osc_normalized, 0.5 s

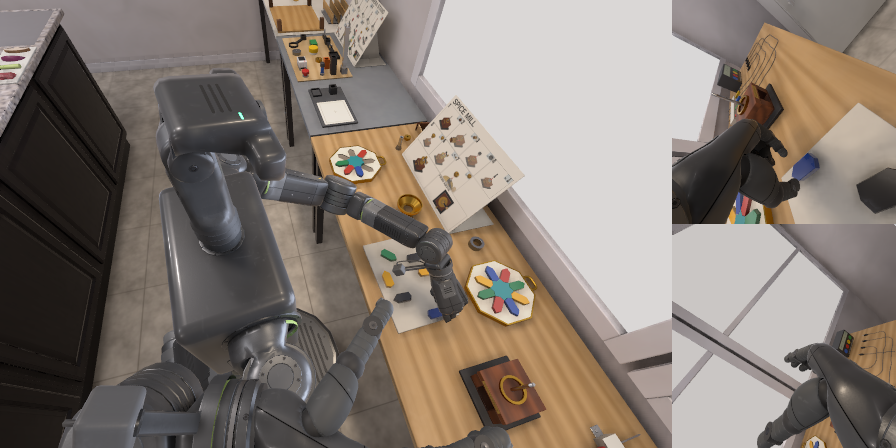R 142 -298 1436, 97 26 3, 26 -97 -2, 96, tips 15 -12 123, 21 106 124, 4 106 125, -13 107 122, -28 104 102. L 478 -160 877, 29 -3 -96, 13 99 1, 21, tips 15 -22 124, 15 -71 126, 6 -44 74, -10 -40 66, -21 -39 60. Base. Camera 41 -303 1695, 27 51 -82, 92 -38 6

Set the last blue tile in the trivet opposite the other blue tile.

[-0.001, 0.001, 0.000, 0.000, 0.000, 0.000, -1.00, 0.000, 0.000, 0.000, 0.000, 0.000, 0.000, 0.000, 0.000, 0.000, 0.000, 0.000, 0.000, 0.000, 0.000, 0.000, -0.006, -0.005, -0.009, 0.000, 0.000, 0.000, 0.57, 0.000, 0.000, 0.000, 0.000, 0.000, 0.000, 0.000, 0.000, 0.000, 0.000, 0.000, 0.000, 0.000, 0.000, 0.000, 0.000, 0.000, 0.000]
